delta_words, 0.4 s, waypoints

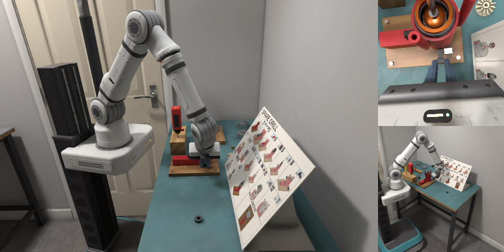R 36 506 782, 1 90 44, 100 0 -4, 15. Camera 564, -2 39 92, 100 5 0

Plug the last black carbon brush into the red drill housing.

R away 11 tipaway 0 close 7
